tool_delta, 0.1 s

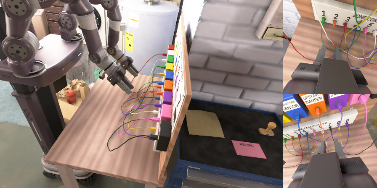R -15 517 667, 69 71 -16, -23 0 -97, 30. L 15 618 978, 71 70 -10, -14 0 -99, 30. Base. Camera 769, 5 63 77, 100 -8 0

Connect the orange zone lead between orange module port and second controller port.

R470521477497500503500 L501488452504500496500 B500500500
